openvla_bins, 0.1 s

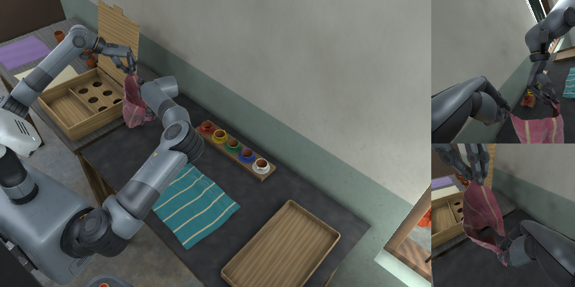R -266 -121 1396, -55 67 50, 20 -48 85, 0, tips 15 44 124, 24 55 126, 6 55 128, -13 47 121. L -331 -281 1390, 31 68 67, -94 33 9, 0, tips 15 -41 124, 24 -49 124, 6 -47 125, -13 -47 121. Base. Camera 1945, 0 -68 -73

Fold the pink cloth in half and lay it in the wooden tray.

134 126 124 129 137 124 0 128 128 128 128 128 128 128 128 128 128 128 128 129 129 130 126 123 121 0 128 128 128 128 128 128 128 128 128 128 128 128 128 128 128
